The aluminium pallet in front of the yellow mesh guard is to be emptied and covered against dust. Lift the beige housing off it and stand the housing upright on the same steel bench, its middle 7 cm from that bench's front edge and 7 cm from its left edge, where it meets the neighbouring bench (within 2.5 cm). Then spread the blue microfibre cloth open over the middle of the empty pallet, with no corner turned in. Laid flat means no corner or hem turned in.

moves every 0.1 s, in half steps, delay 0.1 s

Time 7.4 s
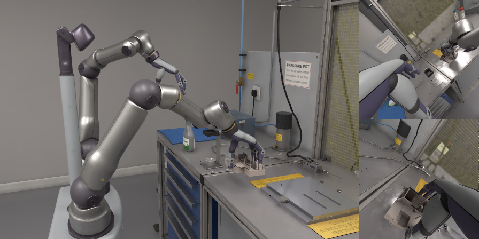C513 R555615548501600500595499532092t516497637i527606638m505605638r483605634 L487550595501600500401501487105t517512636i528385637m506384638r482384634

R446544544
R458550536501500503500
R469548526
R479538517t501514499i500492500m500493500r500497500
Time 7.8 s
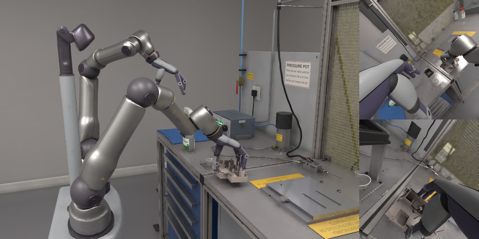C513 R545623556501600500595500531077t516508638i527599639m506603638r483604634 L487550595501600500401501487105t517512636i528385637m505384638r482384634

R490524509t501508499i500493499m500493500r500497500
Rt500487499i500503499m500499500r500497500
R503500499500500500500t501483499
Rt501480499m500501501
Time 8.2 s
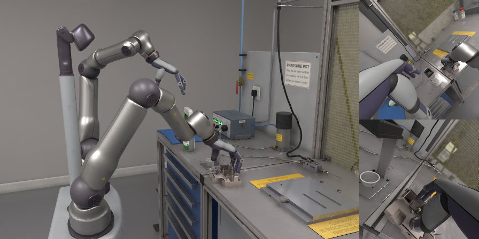C513 R543628559501600500595499531065t516514637i526594639m506597637r484600634 L487550595501600500401501487105t517512636i528385637m506384638r482384634

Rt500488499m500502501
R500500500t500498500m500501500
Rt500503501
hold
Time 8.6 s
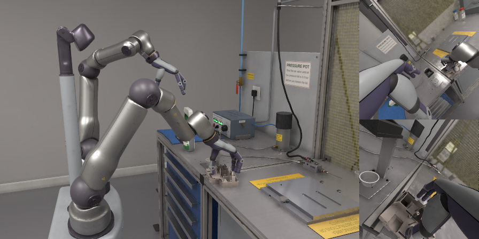C513 R543628558501600500595499531082t517500636i527598638m505599638r484599634 L487550595501600500401501487105t517512636i528385637m506384638r482384634

R498498499t500497500i501506500m500506500r500505500
R496494498500504500500t500490500i501511500m500511500r499510500
R492492499500506500500t500486499i501512500m500516500r499512500
R487494499499508502500t500484496i502517496m500517497r498516497
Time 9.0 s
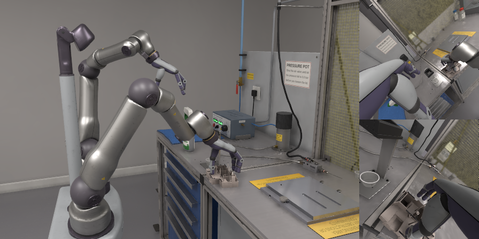C513 R542627558501600500596499529095t517495637i528606638m506607638r483606634 L487550595501600500401501487105t517512636i528385637m505384638r482384634

R487496499499510502500t500488495i501514495m500513496r499515496
R488498497500510500500
R488502497500508500500m500503498
R490506498500508500500
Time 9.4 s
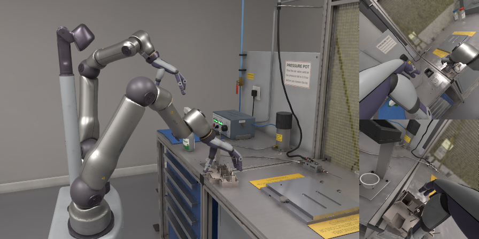C513 R540626558500600500597500523106t517481632i529621634m506622634r482622630 L487550595501600500401501487105t517512636i528385637m505384638r482384634

R491510500500508500500
R494518499
R496522500499502502500
R498522499
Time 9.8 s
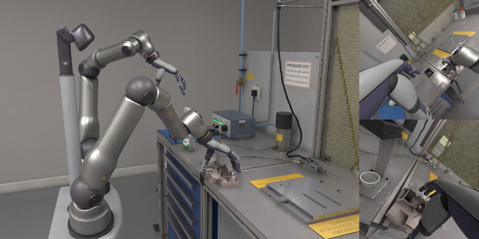C513 R538629557500600500598500518106t517481632i529622634m505623634r482623630 L487550595501600500401501487105t517512636i528385637m505384638r482384634

R500518500
R500514500
R500508500
hold
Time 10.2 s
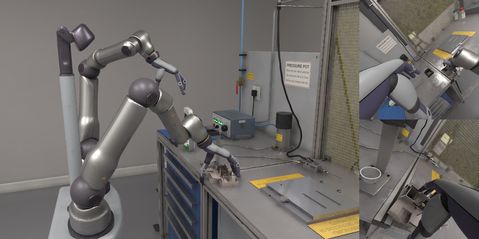C513 R538633557500600499598500518106t516481632i529622634m506623634r482623630 L487550595501600500401501487105t517512636i528385637m505384638r482384634

hold
Rt500502501i500497501m500499501r500498501
Rt500507504i499492504m500493504r501492504
Rt500512505i499488504m500489504r501488504
Rt500512504i499489503m500488503r501488503
